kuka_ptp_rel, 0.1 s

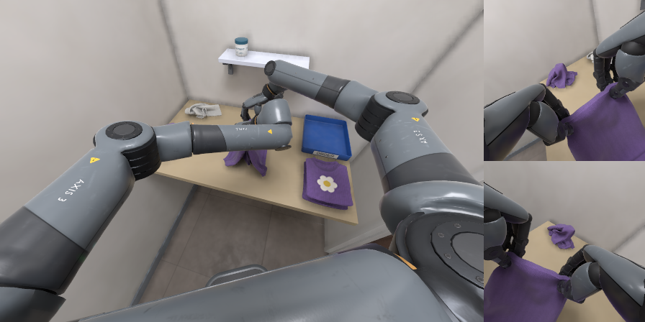R joints 72 51 -69 65 120 -62 -41, 675 -169 167, -17 10 -98, 47 89 1, 1, tips 18 41 122, 25 59 125, 6 58 125, -13 51 121. L joints 85 7 -85 76 57 -105 151, 572 -120 165, 17 -8 -98, -47 -88 -1, 2, tips 17 -32 123, 24 -51 125, 6 -50 124, -13 -47 121. Torso joints 683. Base. Head -12 52. Camera 124 -16 631, 60 -13 -79, -21 -98 0

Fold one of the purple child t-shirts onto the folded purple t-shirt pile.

R: PTP_REL {A1 0.94, A2 0.03, A3 -0.06, A4 -0.15, A5 -0.05, A6 -1.13, A7 0.93}
R: GRIP(0.0)
L: PTP_REL {A1 1.57, A2 0.72, A3 -0.37, A4 0.92, A5 1.85, A6 0.04, A7 0.47}
L: GRIP(0.0)
